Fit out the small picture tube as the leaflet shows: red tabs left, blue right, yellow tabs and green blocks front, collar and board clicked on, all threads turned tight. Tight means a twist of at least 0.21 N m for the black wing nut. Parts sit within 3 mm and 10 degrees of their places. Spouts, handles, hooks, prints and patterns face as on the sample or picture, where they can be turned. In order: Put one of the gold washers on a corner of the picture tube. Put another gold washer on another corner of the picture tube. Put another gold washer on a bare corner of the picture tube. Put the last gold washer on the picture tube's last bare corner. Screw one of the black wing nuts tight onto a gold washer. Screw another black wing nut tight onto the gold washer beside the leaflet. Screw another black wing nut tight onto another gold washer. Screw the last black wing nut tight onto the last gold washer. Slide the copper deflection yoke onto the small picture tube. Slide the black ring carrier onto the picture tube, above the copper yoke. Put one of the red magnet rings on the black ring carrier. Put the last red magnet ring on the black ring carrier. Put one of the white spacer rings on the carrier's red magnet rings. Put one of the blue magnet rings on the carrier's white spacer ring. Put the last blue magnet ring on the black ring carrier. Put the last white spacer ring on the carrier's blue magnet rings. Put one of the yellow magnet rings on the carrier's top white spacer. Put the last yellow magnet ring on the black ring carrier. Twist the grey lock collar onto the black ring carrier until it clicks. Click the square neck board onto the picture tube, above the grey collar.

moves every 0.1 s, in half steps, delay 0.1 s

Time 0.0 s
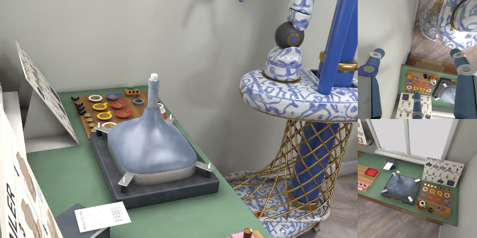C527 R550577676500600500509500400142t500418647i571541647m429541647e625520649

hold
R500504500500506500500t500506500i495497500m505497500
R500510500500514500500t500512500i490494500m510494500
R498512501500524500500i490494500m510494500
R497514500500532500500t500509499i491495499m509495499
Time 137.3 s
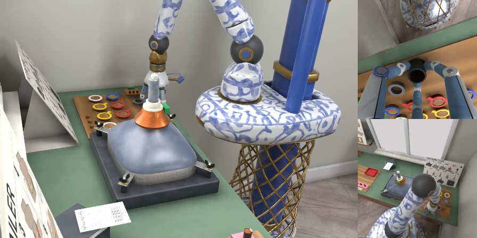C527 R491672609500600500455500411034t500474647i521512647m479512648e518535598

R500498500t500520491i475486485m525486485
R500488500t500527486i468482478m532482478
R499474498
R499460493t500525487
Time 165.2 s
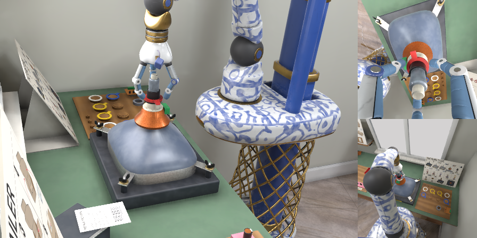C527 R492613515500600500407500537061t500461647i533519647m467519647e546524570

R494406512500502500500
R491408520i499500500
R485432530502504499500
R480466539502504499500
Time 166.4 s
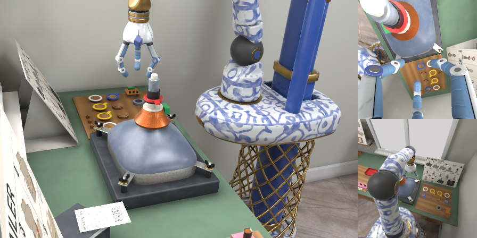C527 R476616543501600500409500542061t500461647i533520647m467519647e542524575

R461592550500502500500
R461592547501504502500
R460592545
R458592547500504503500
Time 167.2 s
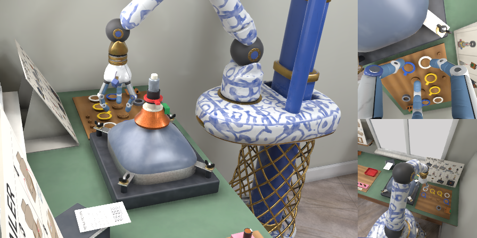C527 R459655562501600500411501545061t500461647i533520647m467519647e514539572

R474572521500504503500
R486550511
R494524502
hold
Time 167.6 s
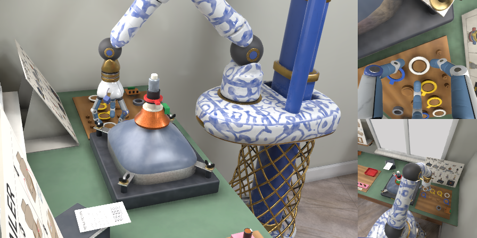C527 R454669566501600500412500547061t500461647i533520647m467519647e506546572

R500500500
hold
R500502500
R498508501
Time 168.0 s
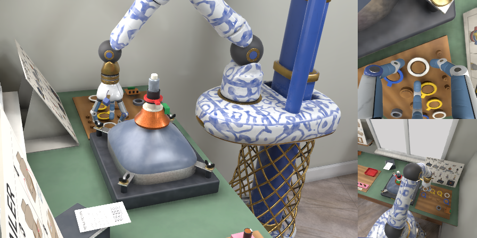C527 R454670566500600500412500547061t500461647i533520647m467519647e506546572

R497516503t500504500i497498500m503499500
R498518501t500506500i495497500m505497500
R500512500i495497500
R500506500t500506500i495497500m504497500
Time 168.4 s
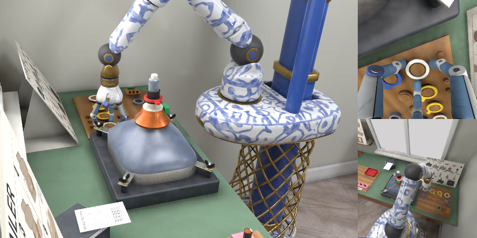C527 R453673566500600500412500547052t500466647i529518647m470517647e504548572

Rt500503500i498498500m501499500
Rt500504499i496497499m505498499
R500498500t500505498i494496498m507496498
R500488500
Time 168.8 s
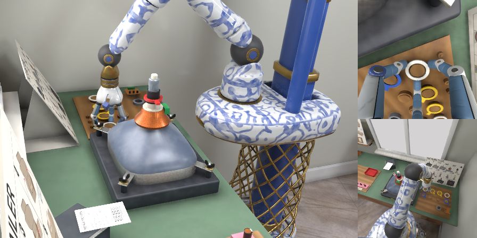C527 R453673566500600500412500547050t500468647i529517647m471517647e504548572

R502476499
R503460497m505497498
R503444495500498500500
R508424488500496500500
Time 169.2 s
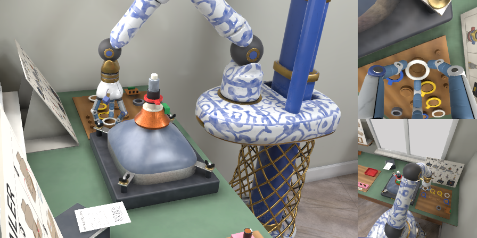C527 R454665566500600500412500547050t500468647i528517647m472517646e509544572

R513408482500496500500
R517398473500496500500
R522398470502496499500
R525400464500494497500
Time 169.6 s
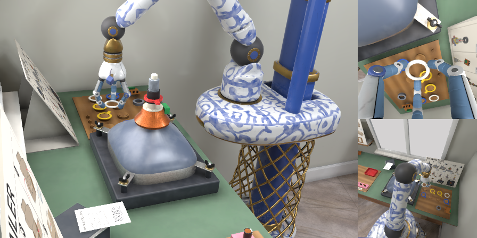C527 R457644561499600500410499544050t500468647i528517647m472517646e521534573

R530402461499494498500
R532404456i493497498m505496499
R535406451502496499500
R537412447500494497500
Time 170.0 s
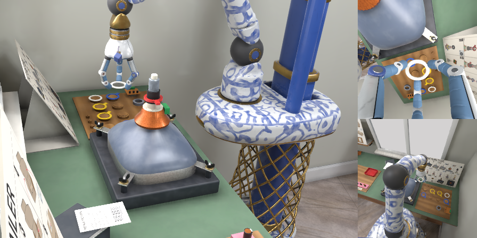C527 R464623552499600500409499541050t500468647i528517647m471517646e534527574

R540414445
R545418441499496498500
R548424435500494500500
R550432431
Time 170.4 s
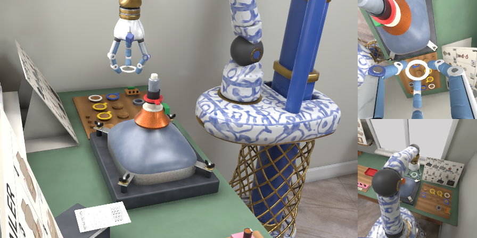C527 R474606539499600500407499537050t500468647i528517647m471516647e543524575

R553438429500496497500
R558450422500494497500
R560464421
R551490433499496498500
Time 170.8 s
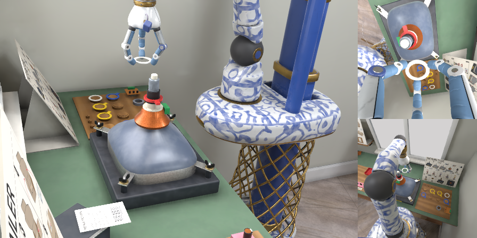C527 R486595523500600501406500534050t500468647i528517647m471516647e548523573

R539510450499496498500
R525526467499496498500
R513530484500496500500
R503520495
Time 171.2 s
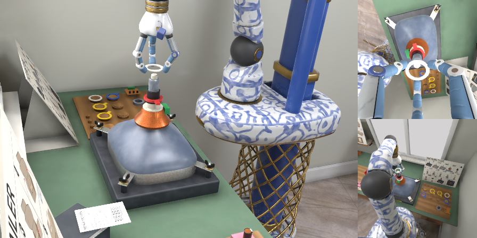C527 R492599516500600501405500532050t500468647i528517647m471516647e548523571

hold
hold
R501500502t500504499m506498498
hold
R500502500
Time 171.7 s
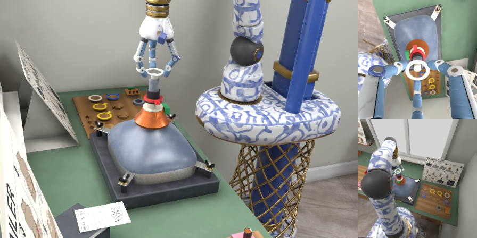C527 R492600515500600500405500531050t500468647i528517647m471517646e548523571

R500512500
R500526500
R500542500
R500554500
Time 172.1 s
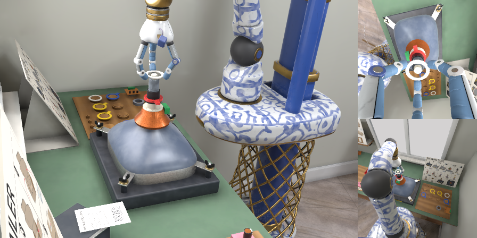C527 R492604515500600500405500531049t500468647i528517647m472517646e547524570

R500546500
R500530500
R500516500
R499506498
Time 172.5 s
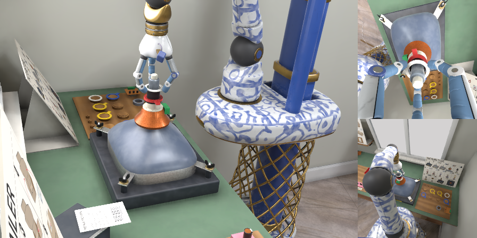C527 R492613515500600501405500531049t500468647i528517647m472517646e545524569

R502502499
R503500500
R503500503
R498500504
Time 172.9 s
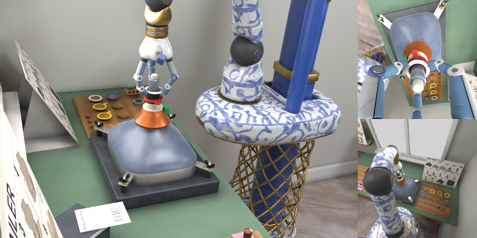C527 R492613515500600500405500531050t500468647i528517647m472517646e546524569

R497500503m505496499
R497502500
R499510498
R500518500
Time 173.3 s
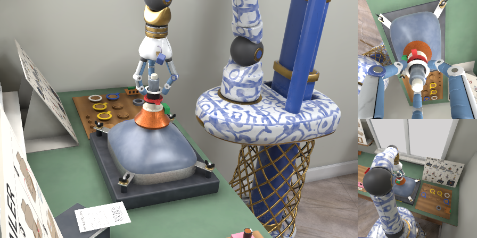C527 R492614515500600500405500531050t500468647i528517647m471517646e545525569

R503522500
R502520499
hold
R500502500
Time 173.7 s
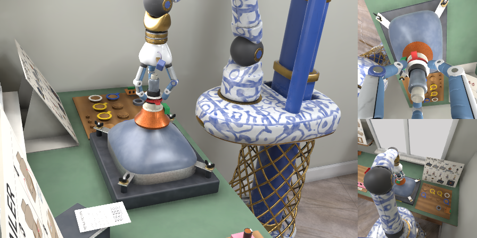C527 R492618515500600501405500531050t500468647i528517647m471517647e544525568

hold
hold
Rt500503499i496497498m504498499
R500500500500498500500t500501500i498499500m502499500
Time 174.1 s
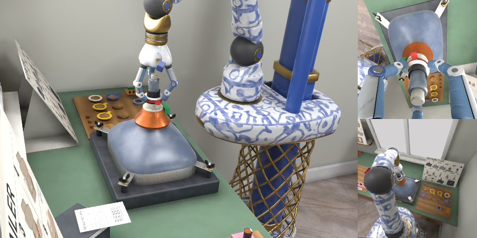C527 R492618515500600500405500531050t500468647i528517647m471517647e544525568

Rt500499500i501500500m499500500
Rt500499500i501501500m499501500
Rt500498500i502501500m498501500
R500496500t500498500i502501500m498501500
R500482500t500495500i504503500m496502500
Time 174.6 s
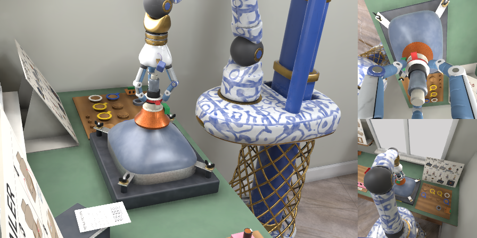C527 R492618515500600500405500530054t500465647i530518647m469518647e544525568

R500462500t500496500i504502500m497502500
R500436503
R498418507500498500500i501500500
R494412515500496500500
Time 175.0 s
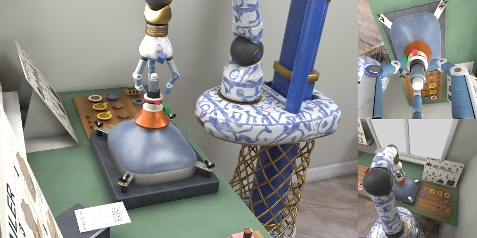C527 R492608516500600500405500530062t500461647i533520647m466519647e547524571

R490416523500494500500
R486440534
R481472544502496499500m501500500
R475508559502494499500
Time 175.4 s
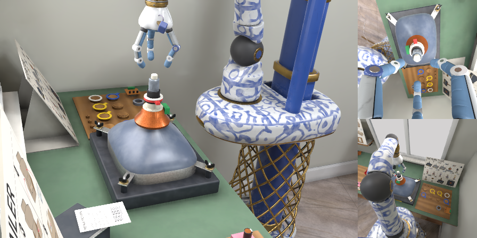C527 R490593521500600500404500527062t500461647i533520647m466520647e550522575

R473536568500494500500
R473558571500496500500
R473572571500496500500
R473580568500496500500
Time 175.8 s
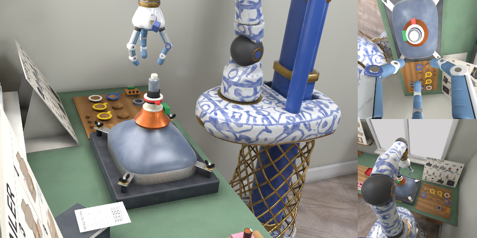C527 R484602536500600500403500523061t500461647i533520647m467520647e550522578

R476584566501496502500
R477584560501496502500
R477586557501496502500
R477588557500494500500
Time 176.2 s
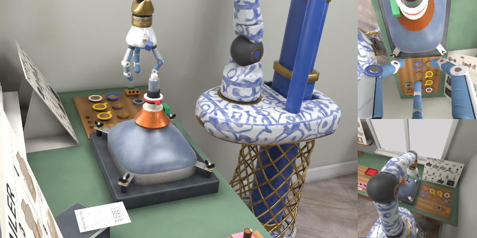C527 R479620549500600500402500520061t500461647i533520647m467520647e544523577

R478590556
R480592555501496502500
R482592553501494502500
R482592551
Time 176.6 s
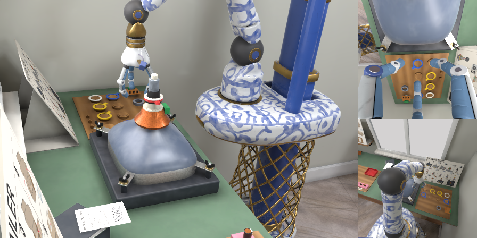C527 R474640561501600500401501516061t500461647i533520647m467520647e533527576

R482592548500496503500
R484594544500496503500
R487590538501496502500
R492570525500496500500
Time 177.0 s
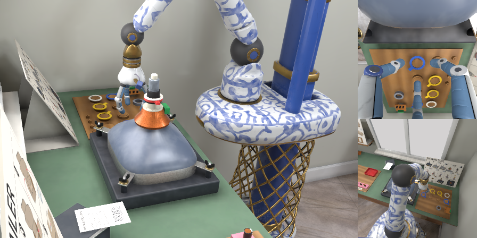C527 R470660571500600500401500513061t500461647i533520647m467520647e518535576

R494548512500496500500
R498524504
hold
hold
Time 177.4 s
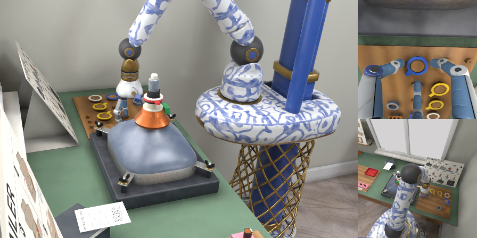C527 R469669573501600500401501511061t500461647i533520647m467520647e513539576

hold
R500512500
R500524500t500503500i497498500m503498500
R500522500t500506500i495497500m505497500
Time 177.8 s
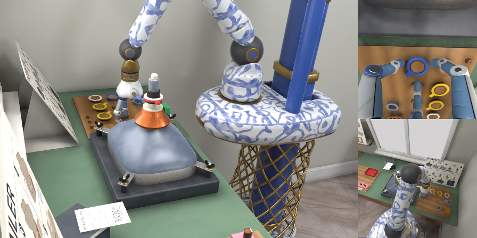C527 R470671573501600500401501511061t500461647i533520647m467520647e511540576

R500514500
Rt500506500i495497500m505497500
Rt500506500i495497500m505497500
Rt500501500i499499500m501499500
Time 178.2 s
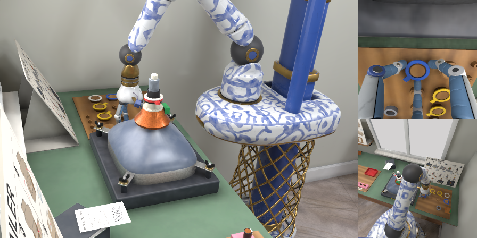C527 R469673573501600500401501511050t500467647i529517647m472517647e510542576

R500498500t500504498i495497498m505497498
R500488500t500504498i493496497m506496497
R500474500t500505498
R500460497500494500500
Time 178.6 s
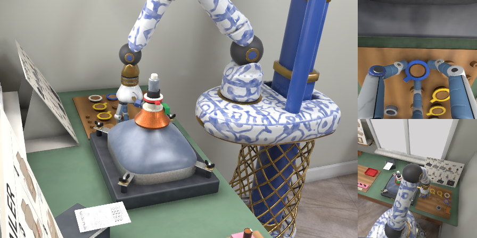C527 R469671573501600500401500511048t500468647i528516647m472516646e512540576

R502446493500488500500i495497499
R504428486500484500500
R508408481500480500500
R510398471500480500500
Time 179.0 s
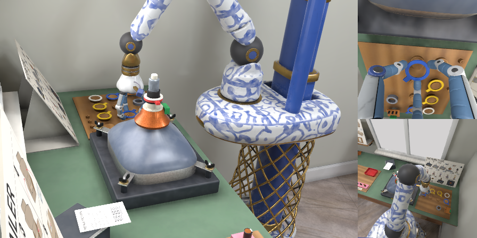C527 R470658571500600500400500502048t500468646i528516647m472516646e523532577

R512398467500480500500
R514400460499478498500
R518400455499478498500
R518404449500478497500
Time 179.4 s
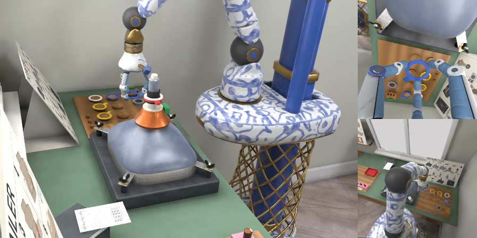C527 R473637564500600500401500486048t500468646i528516647m472516646e537525579

R520406445502478499500
R521410440500478500500
R524414437499478498500
R526418430499478498500
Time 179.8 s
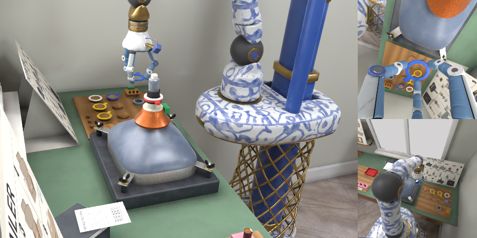C527 R478617552499600500404499470048t500468646i528516647m473516646e547522580

R528422426499480498500
R530430422499480498500
R531438418500478497500
R534450411500478497500
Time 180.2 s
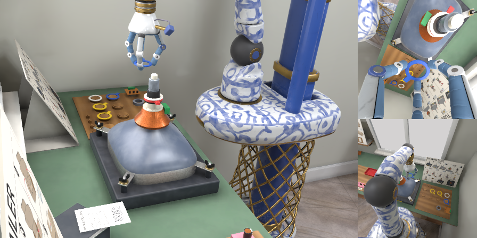C527 R484601536500600500410500456048t500468646i528516647m473516646e550522578

R535464410500478500500i494496498m505498499
R531488424498478501500
R523510440499480498500
R514526463499482498500
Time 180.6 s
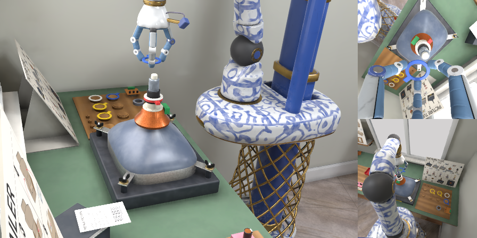C527 R490595519500600501419500442048t500468646i528516647m473517646e547523574

R506532482499486498500
R503520495
R502506499498498501500
hold
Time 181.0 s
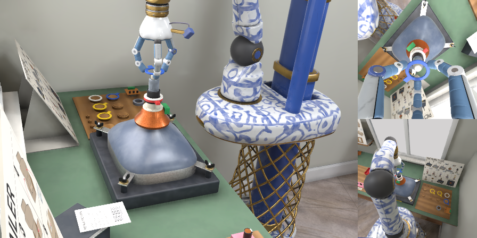C527 R492600515500600500423501436048t500468646i528516647m472517646e546523572

hold
R500512500i493497498m505496499
R500528500
R500544500
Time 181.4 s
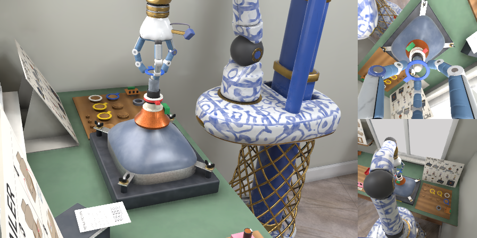C527 R492602515500600500424500436048t500468646i528516647m472516647e546524572

R500556500
R500548500
R501530502
R501512502500502500500i494497498m507497498
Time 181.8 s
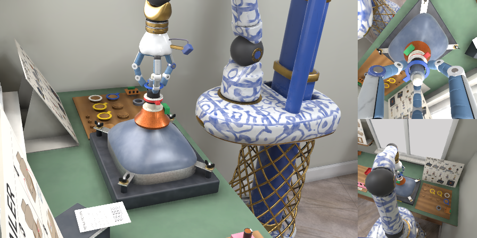C527 R492612515500600500424500435048t500468646i527517647m472516647e544524571

R502506499
hold
R503500503
R498500504
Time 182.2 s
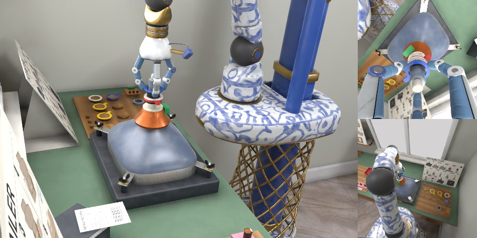C527 R492613515500600500423500436048t500468646i527517646m472516647e544524571

R497502503
R496502498
R499502496
R500508497
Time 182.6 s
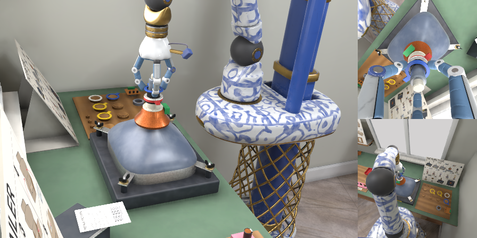C527 R492613515500600500423500436048t500468646i527517646m472516647e544525570

R501512502
R501512502i495496498m506497498
R501510502
R500506500
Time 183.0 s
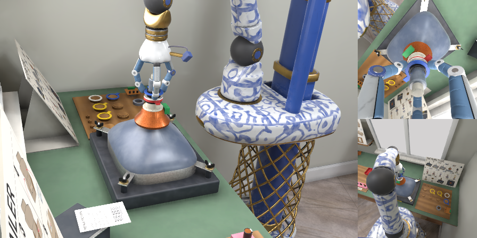C527 R492616515500600500423500436048t500468646i528516646m472516647e543525570

R500502500
hold
hold
R500500500500498500500t500502499i497498499m503499499
Rt500499500i500500501m501500500
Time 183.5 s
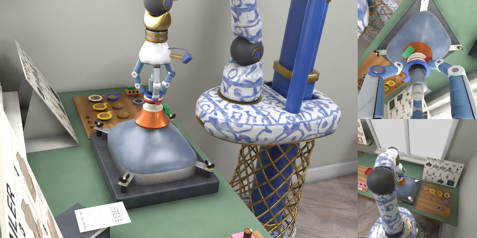C527 R492616515500600500423500436048t500468646i528516646m473517646e543525570

R500500500500498500500i501501500m499500500
Rt500498500i501501500m498501500
Rt500498500i502501499m498501500
R500496500t500497500i503501500m498502500
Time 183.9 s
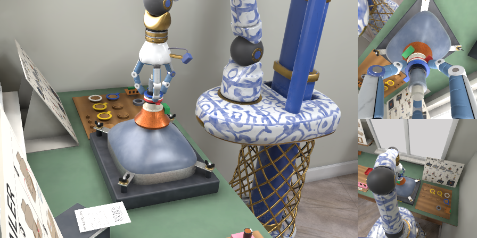C527 R492617515500600500424500435052t500466646i529517647m471517647e543525570

R500480500t500496500i504502500m496502500
R500458503t500496500
R498432504500504500500
R496414508500506500500t500499500m499500500
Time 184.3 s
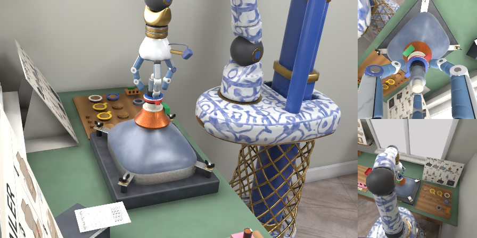C527 R492610516500600500424500435060t500462646i533519646m467519647e545524572

R492406519500508500500
R486412534500510500500
R477436552500512500500
R472462567502514499500
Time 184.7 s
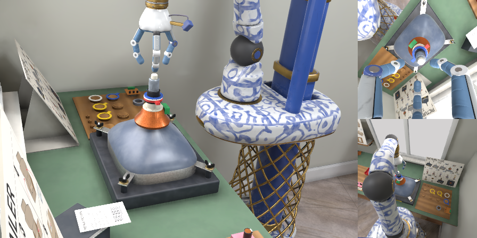C527 R490592521500600500420499441061t500461646i533519646m467519647e549522576

R464492583502514499500
R460516594500512500500
R461534598500512500500
R461544595503512500500
